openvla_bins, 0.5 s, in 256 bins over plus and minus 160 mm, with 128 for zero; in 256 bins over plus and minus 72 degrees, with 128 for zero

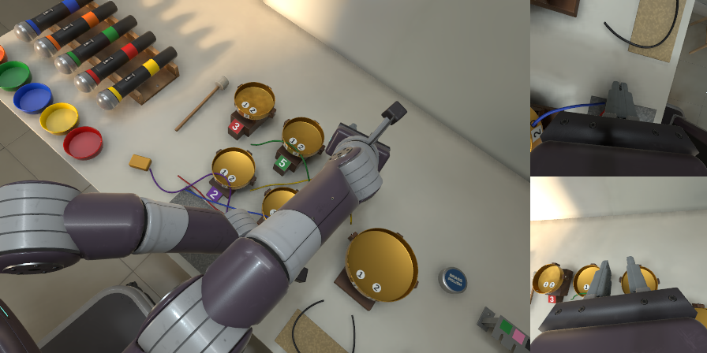R 187 -79 653, 31 -35 89, 87 47 -12, 30. L 15 228 705, 25 61 75, -58 72 -38, 2. Camera 749, 10 -40 -91

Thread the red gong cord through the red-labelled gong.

128 128 128 128 128 128 82 127 128 128 128 128 128 35
